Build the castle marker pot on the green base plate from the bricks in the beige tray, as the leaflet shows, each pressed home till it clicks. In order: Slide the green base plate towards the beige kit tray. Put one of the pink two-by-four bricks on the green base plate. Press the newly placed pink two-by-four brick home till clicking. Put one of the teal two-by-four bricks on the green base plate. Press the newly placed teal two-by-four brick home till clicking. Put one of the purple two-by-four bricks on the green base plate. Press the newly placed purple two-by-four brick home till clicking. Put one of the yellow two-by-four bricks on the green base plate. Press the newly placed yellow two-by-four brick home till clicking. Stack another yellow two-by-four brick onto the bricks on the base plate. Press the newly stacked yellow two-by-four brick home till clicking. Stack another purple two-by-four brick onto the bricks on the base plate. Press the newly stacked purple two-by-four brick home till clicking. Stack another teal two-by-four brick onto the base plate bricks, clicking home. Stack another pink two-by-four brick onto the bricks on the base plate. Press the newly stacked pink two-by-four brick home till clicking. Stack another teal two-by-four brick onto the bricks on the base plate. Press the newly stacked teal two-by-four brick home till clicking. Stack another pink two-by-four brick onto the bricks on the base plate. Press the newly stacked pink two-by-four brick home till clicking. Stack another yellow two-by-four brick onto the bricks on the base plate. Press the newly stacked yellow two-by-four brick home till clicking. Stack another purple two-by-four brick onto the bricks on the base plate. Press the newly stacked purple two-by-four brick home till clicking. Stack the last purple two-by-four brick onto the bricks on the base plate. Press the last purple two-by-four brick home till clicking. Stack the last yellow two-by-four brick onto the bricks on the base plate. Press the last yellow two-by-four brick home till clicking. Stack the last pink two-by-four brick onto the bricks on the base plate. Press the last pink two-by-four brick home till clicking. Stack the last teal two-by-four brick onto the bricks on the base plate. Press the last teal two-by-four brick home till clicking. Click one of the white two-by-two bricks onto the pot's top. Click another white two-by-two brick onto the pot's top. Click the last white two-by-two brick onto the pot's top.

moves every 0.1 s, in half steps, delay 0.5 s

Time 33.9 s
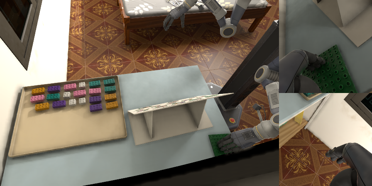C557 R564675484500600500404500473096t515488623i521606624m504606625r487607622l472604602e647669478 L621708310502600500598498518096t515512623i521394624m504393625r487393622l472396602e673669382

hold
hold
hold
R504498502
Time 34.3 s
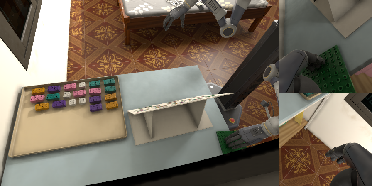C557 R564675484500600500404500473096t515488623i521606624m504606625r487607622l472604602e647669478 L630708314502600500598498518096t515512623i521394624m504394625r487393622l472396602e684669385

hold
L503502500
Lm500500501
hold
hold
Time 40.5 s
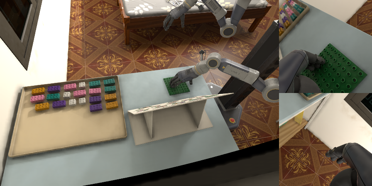C557 R564675484500600500404500473096t515488623i521606624m504606625r487607622l472604602e647669478 L569709398502600499600497498096t515512623i521394624m503394625r488393622l472396602e663664356

L425502498503494500500m500499500
L435502497500492500500
L443502498500492500500m501499500
L453502500500492500500
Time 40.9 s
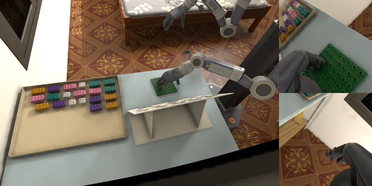C557 R564675485500600500404500473096t515488623i521606624m504606625r487607622l472604602e647669478 L549708397503600499600497502096t515512623i521394624m504394625r488393622l472396602e642655354

L460500499500492500500
L470500502500492500500
L478502502500494500500
L488498502500496500500
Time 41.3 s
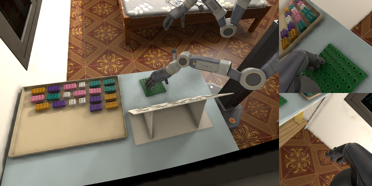C557 R564675485500600500404500473096t515488623i521606624m504606625r487607622l472604602e647669478 L533708396503600500600497508096t515512623i521394624m504394625r488393622l472396602e627647359

L497494500
L500482500m499498500
L502466499m499499500
L502460499
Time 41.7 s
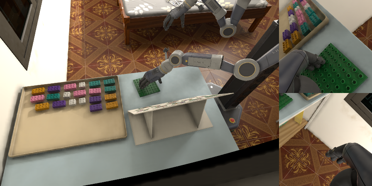C557 R564675485500600500404500473096t515488623i521606624m504606625r487607622l472604602e647669478 L524708397503600500599497513096t515512623i521394624m504394625r488393622l472396602e620641366

L503464500m500501500
L503474500
hold
hold
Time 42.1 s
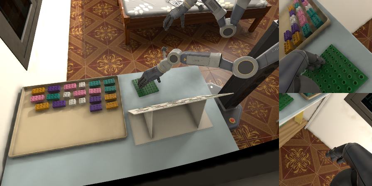C557 R564675485500600500404500473096t515488623i521606624m504606625r487607622l472604602e647669478 L523706397503600500599497515096t515512623i521394624m504393625r488393622l472396602e618639368

L504496499e498494494
L511484501501498502500
L523470502501496502500
L544456502500496500500
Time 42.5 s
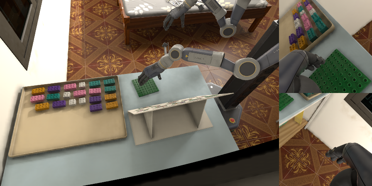C557 R564675485500600500404500473096t515488623i521606624m504606625r487607622l472604602e647669478 L523700397503600500599497515096t515512623i521394624m504394625r488393622l472396602e618638365

L562446503500496500500
L583448503500496500500
L598452502500496500500e552534462
L605460498500496500500e556534467
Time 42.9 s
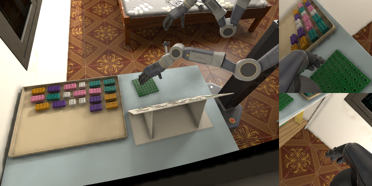C557 R564675485500600500404500473096t515488623i521606624m504606625r487607622l472604602e647669478 L524697397502600500599498516096t515512623i521394624m504394625r488393622l472396602e618638364

L608466495499496498500
L611470496499496498500
L611474496499496498500
L611476496500496497500e566534494
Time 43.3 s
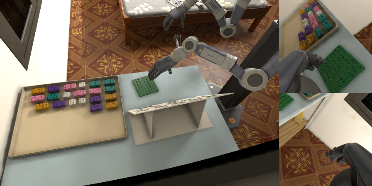C557 R564675485500600500404500473096t515488623i521606624m504606625r487607622l472604602e647669478 L539687397501600500598499519096t515512623i521394624m504394625r488393622l472396602e626644356

L610474497500496497500e565530500
L600476498499496498500e560528507
L586482496499496498500e553524510
L563486497499496498500e540516511
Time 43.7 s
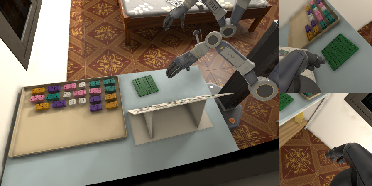C557 R564675485500600500404500473096t515488623i521606624m504606625r487607622l472604602e647669478 L562679396500600500598500522096t515512623i521394624m504394625r488393622l472396602e640653350

L543490498e528510508
L523496499e513504503
L510500499
L503500500
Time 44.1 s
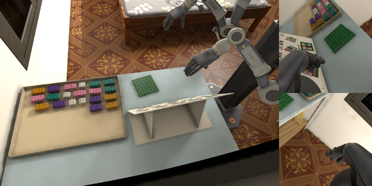C557 R564675485500600500404500473096t515488623i521606624m504606625r487607622l472604602e647669478 L584674395500600500597500525096t515512623i521394624m504394625r488393622l472396602e655660351

hold
hold
B499498504
B497494511
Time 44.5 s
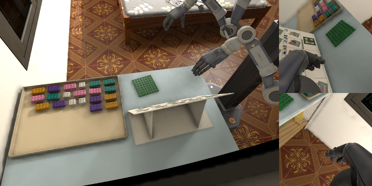C557 R564675485500600500404500473096t515488623i521606624m504606625r487607622l472604602e647669478 L592672395500600500596500527096t515512623i521394624m504394625r488393622l472396602e662663352

B495489519
B494485527
B492481535
B491478542
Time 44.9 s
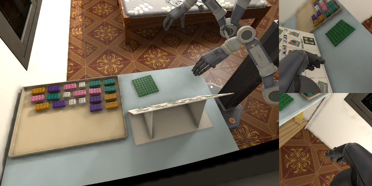C557 R564675484500600500404500473096t515488623i521606624m504606625r487607622l472604602e647669478 L592672395500600500596500527096t515512623i521394624m504394625r488393622l472396602e662662352

B489474548
B488470554
B487467560
B486464566
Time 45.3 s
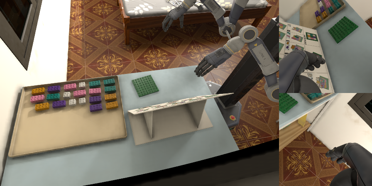C557 R561675482500600500406500467096t515488623i521606624m504606625r487607622l472604602e646669481 L595672394500600500594500533096t515512623i521394624m504394625r488393622l472396602e667662356

B485461571
B485459574
B485458577
B484456580
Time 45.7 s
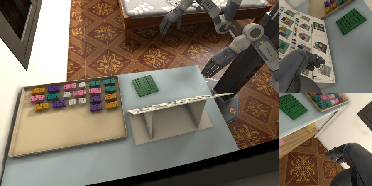C557 R557675476500600500412500453096t515488623i521606624m504606625r487607622l472604602e641669487 L604672394500600500588499547096t515512623i521394624m504394625r488393622l472396602e679662367

B483455582
B483455582
B483455582
B483455582
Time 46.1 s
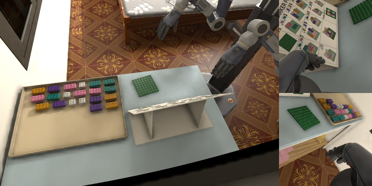C557 R552675466500600500424500435096t515488623i521606624m504606625r487607622l472604602e631669495 L615672397500600500576500565096t515512623i521394624m504394625r488393622l472396602e695662385

B484456581
B485457578
B485459575
B485461571
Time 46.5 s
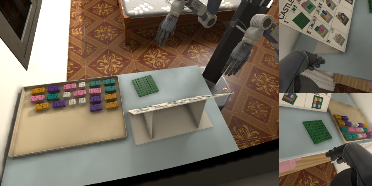C557 R549675453500600500443500418096t515488623i521606624m504606625r487607622l472604602e619669501 L628672402500600500557500582096t515512623i521394624m504394625r488393622l472396602e707662410

B485463567
B486466562
B488469557
B490473550
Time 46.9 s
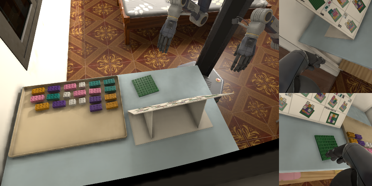C557 R549675441500600500464500407096t515488623i521606624m504606625r487607622l472604602e605669504 L638672410500600500536500593096t515512623i521394624m504394625r488393622l472396602e713662438

B491476543
B492480536
B493484530
B495489522
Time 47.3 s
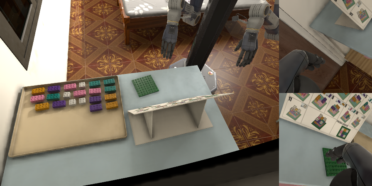C557 R551675431500600500484500401096t515488623i521606624m504606625r487607622l472604602e594669504 L644672419500600500516500599096t515512623i521394624m504394625r488393622l472396602e713662462

B496493514
hold
B500497501
B501492500
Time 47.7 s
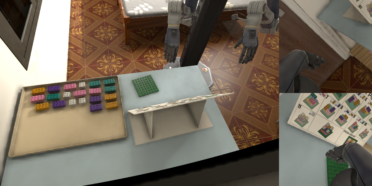C557 R553675425500600500496500400096t515488623i521606624m504606625r487607622l472604602e586669503 L648672424500600501504499600096t515512623i521394624m504394625r488393622l472396602e710662477

B501484500
B502477500
B502471500
B503466501
